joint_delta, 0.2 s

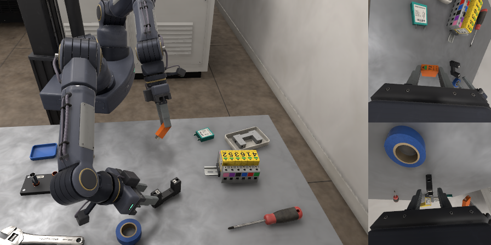R joints 64 49 -21 46 49 93 53, 352 -671 917, 53 48 -71, -68 74 -1, 40. L joints -56 75 16 57 -38 40 -73, 371 -413 944, 26 -46 -85, 32 -79 52, 44. Torso joints 512. Camera 444 -1119 1525, -1 77 -63, 100 5 4

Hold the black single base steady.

R499500500500500500501500 L485507498480482516463490
